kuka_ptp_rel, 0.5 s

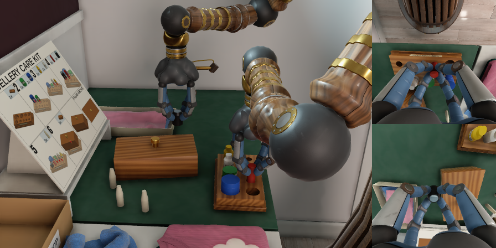R joints 57 48 -96 110 48 -98 4, 579 -190 130, 0 0 -100, 66 75 0, 28, tips 0 -24 179, 24 0 179, 0 24 179, -24 0 178. L joints 44 50 -121 124 41 -92 46, 368 29 77, 0 0 -100, -71 71 0, 16, tips 0 18 178, 17 0 178, 0 -18 178, -18 0 178. Torso joints 504. Base. Camera 491 952 652, 5 -90 -44, -100 -5 -1

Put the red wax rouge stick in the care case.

R: GRIP(13.1)
L: PTP_REL {A1 0.17, A2 -0.20, A3 -0.66, A4 -0.89, A5 -0.51, A6 0.89, A7 -0.34}
L: GRIP(1.6)
